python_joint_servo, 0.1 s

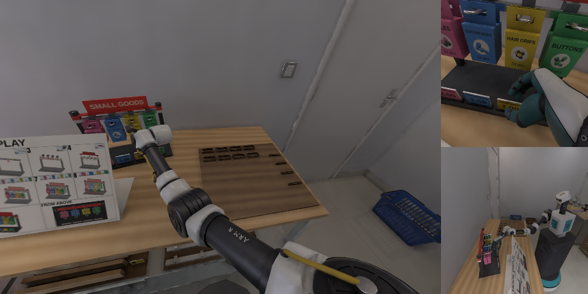R joints 63 -14 50 1 -59 31, 769 -20 61, 16 50 -85, 97 -22 5, 24, tips 15 27 124, 23 67 126, 6 66 125, -10 40 62, -22 39 56. Torso joints 250. Base. Head -31 33. Camera 129 -47 539, 65 -43 -62, -51 -86 6
arm.servo_j([1.101, -0.250, 0.880, 0.023, -1.023, 0.541])
arm.gripper.move(0.024)
arm.move_thumb(0.015, 0.027, 0.124)
arm.move_index(0.023, 0.067, 0.126)
arm.move_middle(0.006, 0.066, 0.125)
arm.move_ring(-0.010, 0.040, 0.062)
arm.move_little(-0.022, 0.039, 0.056)
torso.move(0.250)
base.move(0.000, 0.000, 0.000)
head.move(-0.538, 0.568)

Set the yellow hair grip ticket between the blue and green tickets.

arm.servo_j([1.118, -0.254, 0.911, 0.019, -1.069, 0.549])
arm.move_index(0.023, 0.067, 0.125)
arm.move_ring(-0.010, 0.040, 0.064)
arm.move_little(-0.021, 0.039, 0.057)
